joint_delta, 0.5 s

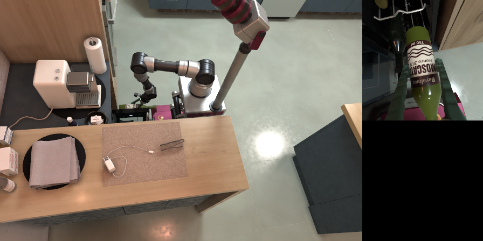R joints 12 84 -3 115 -11 -53 -2, 488 -88 478, 53 0 -84, 0 -100 1, 72. Torso joints 116. Camera 504 901 2219, -20 -43 -88, -98 15 14

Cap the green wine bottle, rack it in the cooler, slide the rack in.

R501542513341488605518491
